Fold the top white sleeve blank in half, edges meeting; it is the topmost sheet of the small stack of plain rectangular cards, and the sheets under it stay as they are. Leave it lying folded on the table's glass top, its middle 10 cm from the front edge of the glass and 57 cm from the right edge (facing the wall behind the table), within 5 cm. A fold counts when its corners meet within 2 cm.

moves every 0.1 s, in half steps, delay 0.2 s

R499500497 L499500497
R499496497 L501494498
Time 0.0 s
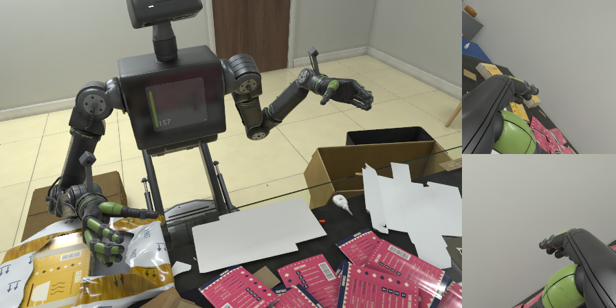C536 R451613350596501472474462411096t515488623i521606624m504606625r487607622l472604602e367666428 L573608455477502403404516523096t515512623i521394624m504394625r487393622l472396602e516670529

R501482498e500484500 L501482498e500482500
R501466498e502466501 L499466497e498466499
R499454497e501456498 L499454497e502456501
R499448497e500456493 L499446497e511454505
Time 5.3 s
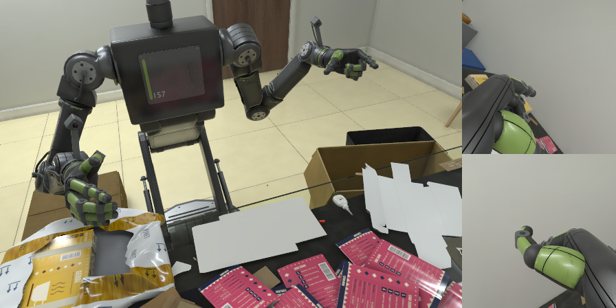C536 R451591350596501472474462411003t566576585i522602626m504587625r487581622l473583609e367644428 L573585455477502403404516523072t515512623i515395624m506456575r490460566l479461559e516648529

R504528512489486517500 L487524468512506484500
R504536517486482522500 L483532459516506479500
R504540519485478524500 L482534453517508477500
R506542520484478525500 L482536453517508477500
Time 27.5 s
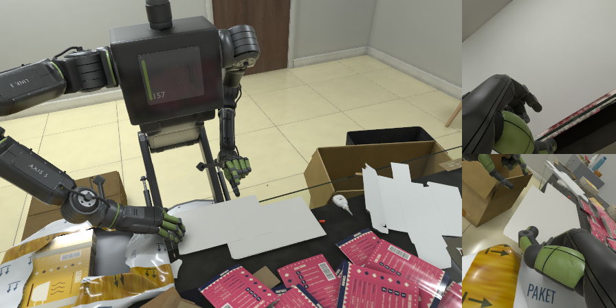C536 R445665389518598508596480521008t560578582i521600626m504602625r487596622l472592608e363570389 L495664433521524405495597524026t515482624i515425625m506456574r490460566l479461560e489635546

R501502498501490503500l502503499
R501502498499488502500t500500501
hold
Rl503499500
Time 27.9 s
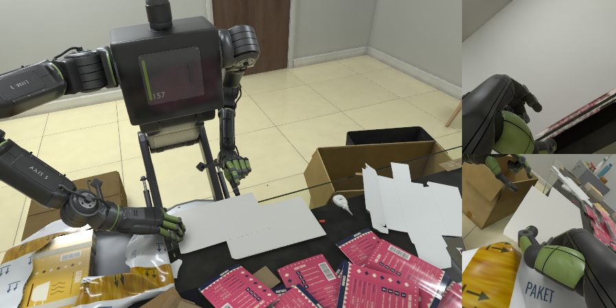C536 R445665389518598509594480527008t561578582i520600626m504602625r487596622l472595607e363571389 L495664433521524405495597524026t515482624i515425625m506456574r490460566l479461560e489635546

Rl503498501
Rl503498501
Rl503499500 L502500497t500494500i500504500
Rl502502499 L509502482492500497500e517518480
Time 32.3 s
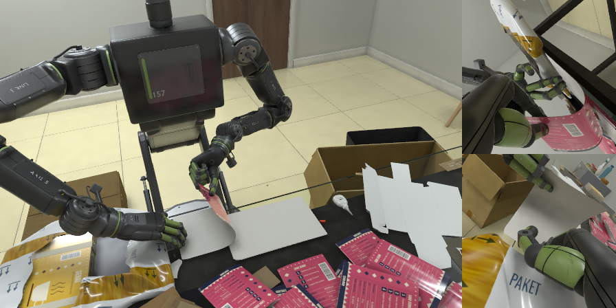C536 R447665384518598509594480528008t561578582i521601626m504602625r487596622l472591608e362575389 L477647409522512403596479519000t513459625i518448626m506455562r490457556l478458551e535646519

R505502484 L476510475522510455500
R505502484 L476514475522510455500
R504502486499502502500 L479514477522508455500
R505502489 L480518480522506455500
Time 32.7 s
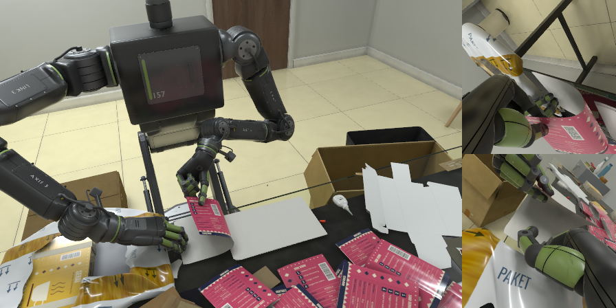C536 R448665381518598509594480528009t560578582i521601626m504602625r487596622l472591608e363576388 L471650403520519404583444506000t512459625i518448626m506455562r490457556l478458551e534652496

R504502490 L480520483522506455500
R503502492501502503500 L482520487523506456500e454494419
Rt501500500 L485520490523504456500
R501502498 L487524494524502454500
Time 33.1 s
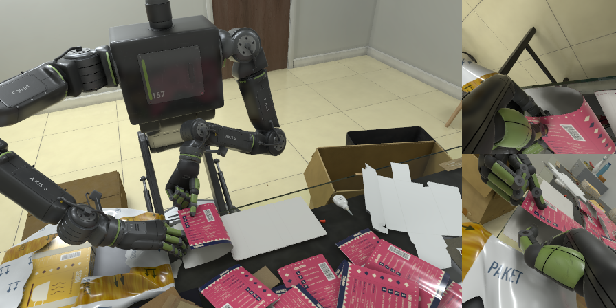C536 R449665378518598509594480527009t560579582i521601626m504603625r487596622l472591608e364577388 L466654398523526406558419491000t511459625i518449626m506455562r490457556l478458551e524653476

L489524498523502456500
L492524497523502456500
L496522500520500461500
L499510502511500479500
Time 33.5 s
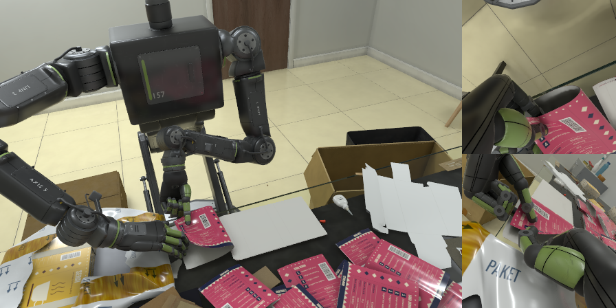C536 R449665378518598510594480527009t561578582i521601626m504603625r487596622l472591608e364577387 L464660397532533411526407475000t511459625i518449625m506455562r490457556l478458551e513651462

L502502501
hold
hold
hold
L502506501
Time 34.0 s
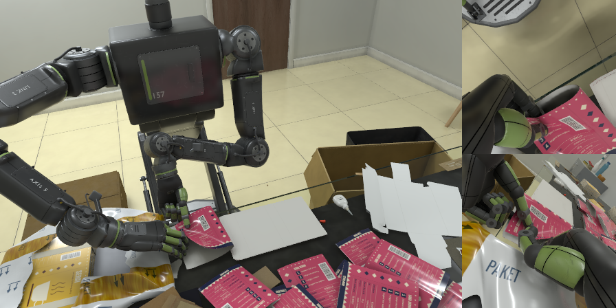C536 R449665378518598510594480527009t561578582i521601626m504603625r487596622l472591608e365577387 L463662397537534413513406469000t511459625i518450625m506455562r490457556l478458551e508649457

R501500498 L502508501
R495488482 L502508501
R486470465499500502500e486496508 Le502502504
R475454465e472492515
R467446477l503499500e463486521
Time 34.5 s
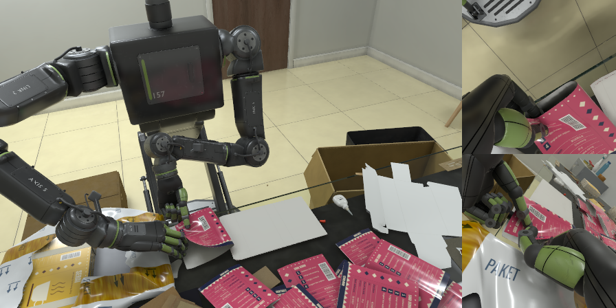C536 R448665376518598509594480527008t561578582i521600626m504601625r487596622l472591608e364576387 L463662397537534413513406469000t511460625i518451625m506455562r490457556l478458551e508649457

R493436493e476476516
R526436507
R559456516
R576486522
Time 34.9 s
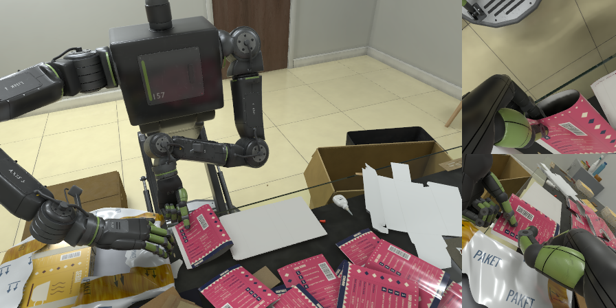C536 R443653371518598509594480526007t561578582i521600626m504601625r487596622l472590608e358573391 L463663397537534413513406468000t511460625i519451625m506455562r490457556l478458551e508649457

R583500526
R582504528
R572516524
R561530520
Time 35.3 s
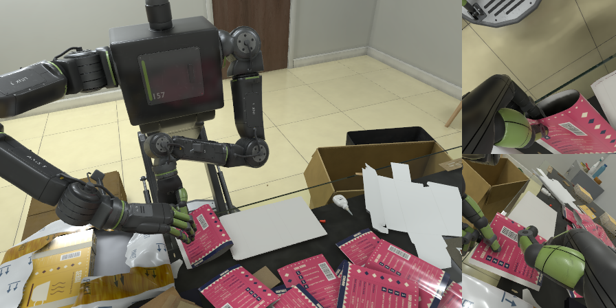C536 R458648375517598509594481527007t561578582i521600626m504601625r487596622l472590608e368569386 L463663397536534413513406468000t511460625i519451625m506455562r490457556l478458551e508649457

R541542514
R521546508
R508540503t500499500
R503530502
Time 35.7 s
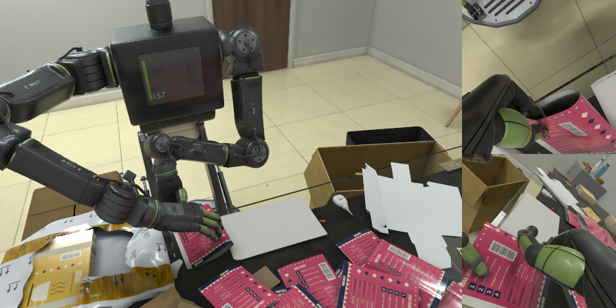C536 R471654379517598510594481527007t561578582i521600626m504601625r487596622l472590608e380572382 L463663397536534413513406468000t511460625i519451625m506455562r490457556l478458551e507649457

R503516502
hold
Rt500501500
hold
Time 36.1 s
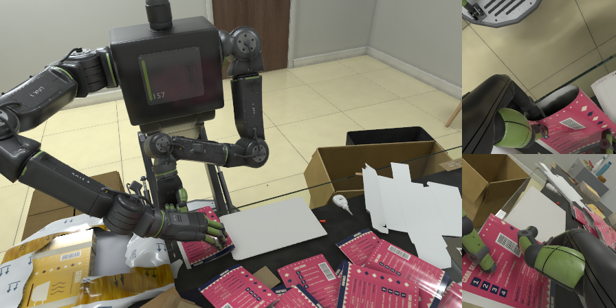C536 R472661380517598509594481527008t561578582i521600626m504601625r487596622l472590608e382577381 L463663397536534413513406468000t511460625i519452625m506455562r490457556l478458551e508649457

hold
hold
R501498503t501500501
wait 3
Le509494496
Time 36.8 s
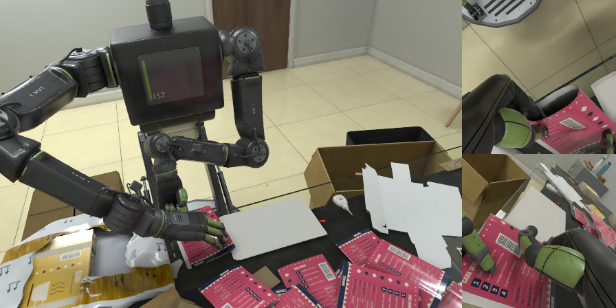C536 R472661380518598509594480527008t562578583i520601626m504601625r487596622l472590608e381577381 L463663397537534414513406468000t511460625i519452625m506455562r490457556l478458551e508649457

Le520484480
Le527476465
L502504501e527474460
L502502501t505486495m500500501e524474466
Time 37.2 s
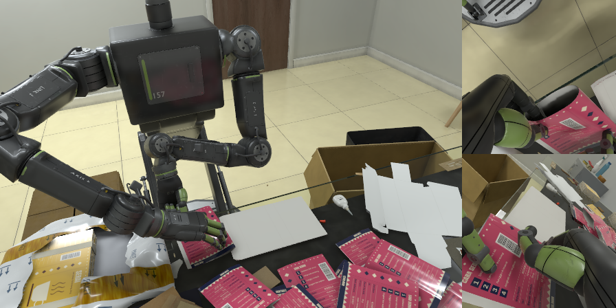C536 R472661380518598509594481527008t562578583i520601626m504601625r487596622l472590608e381577381 L463663397537534413513406468000t511460625i519452625m506455562r490457556l478458551e509647454

L502494501t505492497i500503498m500501503r500501502l500500501e513484480
R501500503 L502488501t504502499i498493501m500500505r500501503l501502506e504492490
R501508503 L502484501t504508500i497487501m500501509r500501506l501502507
R501514503 L501484503t505508500i497487501m500501509r500501505
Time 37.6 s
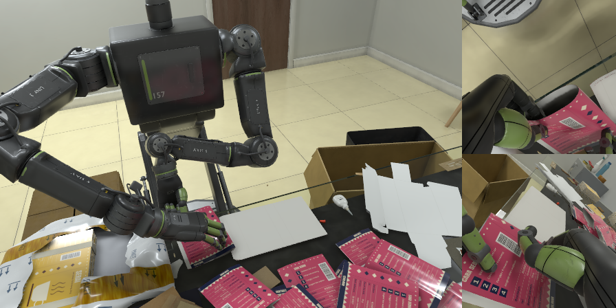C536 R472661380518598509594481527008t562578583i521601626m504601625r487596622l472590608e381577381 L463662397537534414513406468000t511460624i518451625m506456564r490458557l478458552e513642447

R502518501 Li497489500m500500506l500501504
R502516501 L495496508i498491500m500500503r500500502l500500502e505488484
Rt500499500 L481494533501500503500i498491500m500500502r500500502l500500501e516442434
L479492560i498491501m500500501r500500502e514404403
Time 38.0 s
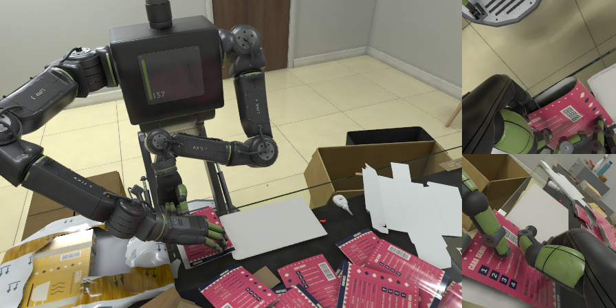C536 R472665380518598510594480527008t562578583i521601626m504601625r487596622l472590608e382579381 L463659397537534413513406469004t515468624i516442624m506456574r490459563l478461559e513642446

Ri500502499 L497482572500500500500t499500500m500500499e507386403
Ri500502499 L521470575i500502501m500500499r500500501e505388421
L553460562i501505500r500501501e524402447
L574456547503498499500e547420471
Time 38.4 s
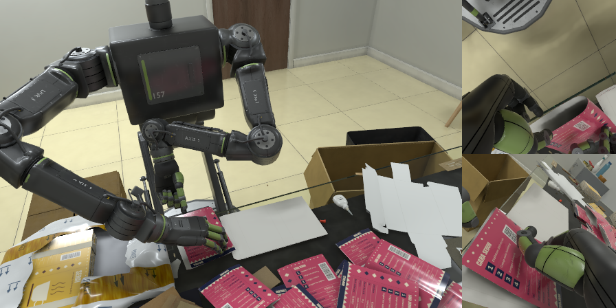C536 R473665380518598509594480527009t562578583i521601626m504602625r487596622l472590608e382580381 L461656409536534413513406469009t515469624i515433625m506456575r490459565l478461559e515624429

L581454540e557430484
Rt499501499 L575456535e557440491
Ri501503499 L545474522e534466498
Rt500501500
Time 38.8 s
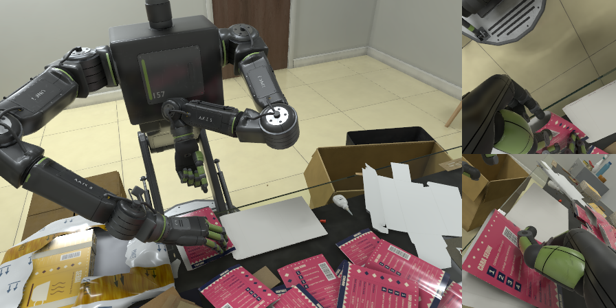C536 R473665380518598509594480527008t562578583i520600626m504601625r487596622l472590608e382580381 L477647419536534413513406468006t515469624i516438625m506456574r490460566l478461559e524605421

L501498503
hold
hold
hold
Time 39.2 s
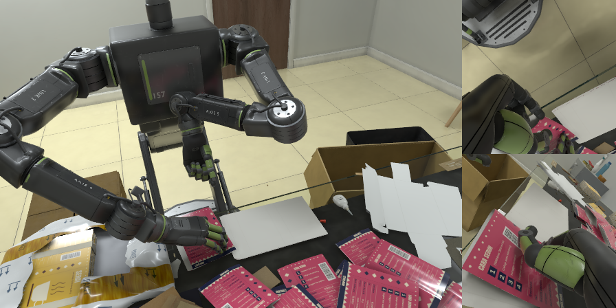C536 R473665380518598509594480527008t562579583i521601626m504602625r487596622l472590608e382580381 L480645421536535413513406468006t515469624i516438625m506456574r490460566l478461559e528601421

L500498504
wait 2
Rt501500500l502499500 L501498503t500502500i499498500
R499492502t502500501l500498501 Lt500514500i499486500
R498480503l500498501 Lt500526500i499474500
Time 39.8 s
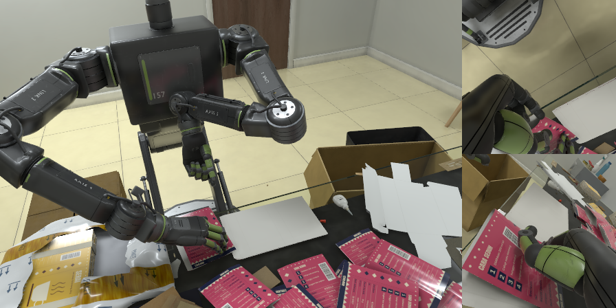C536 R473665380518598509594480527008t562579583i521601626m504602625r487596622l472590608e382580381 L480645421537535414513406468006t515469624i516438625m506456574r490460566l478461559e528601420

R500460504i500503499l500499500 Lt500534500i499466500
R499446509l500502499 Lt500530499i500470499
R489458533499498502500l500502499 Lt501518498
R476480556500494500500i500502499l500499500 Lt501508498
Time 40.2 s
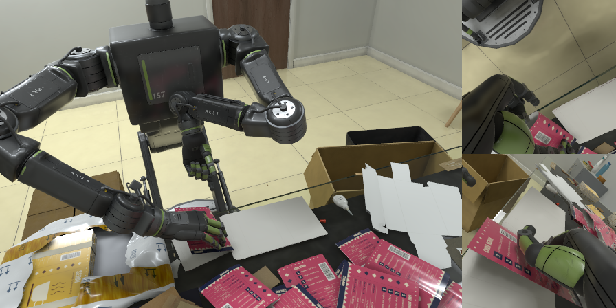C536 R472661380518598509594480527008t564579584i521601626m504601625r487596622l472588609e381577381 L480645421536535414513406468044t515493625i514412626m506456574r490460566l478461559e528601420

R472490567500494500500
R473498568500494500500l501497501
R478512557t499500500i500504499l501497500
R483524541l501498500
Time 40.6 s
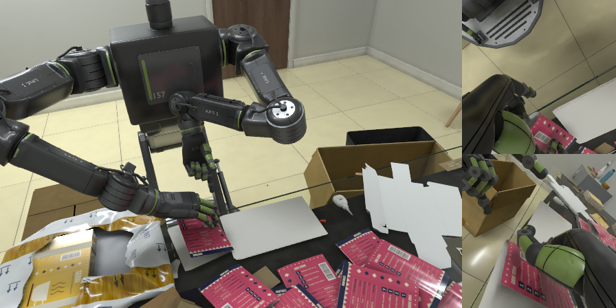C536 R467655392517598509593481530007t564579584i521599626m504601625r487596622l472587609e377569383 L480645421536535414513406468070t515512623i515396624m506456574r490460566l478461559e527601420

R492534524502498501500
R499538509t499500499i500501500l501498500
R502530501
R501522503t501499501
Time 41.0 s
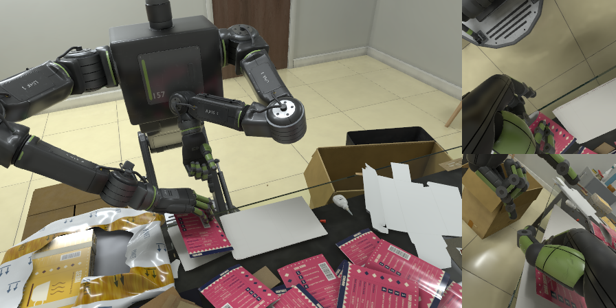C536 R464661400517598510593481532009t563579584i521603625m504601625r487596622l473585609e375571383 L480645421536535414513406468071t515512623i515396624m506456574r490460566l478461559e528601421

R501512503
hold
R501502498499504502500
R502500497499508502500
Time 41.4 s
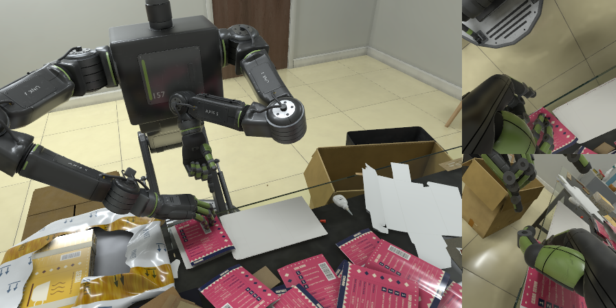C536 R464665400517598510593480532010t564578585i521603625m504602625r487596622l473583609e376576383 L480645421537535414513406468071t515512623i515396624m506456574r490460566l478461559e528601420

R506500494499512502500i500499500
R507500493499516502500
R507500493501516503500
R504500493499514502500
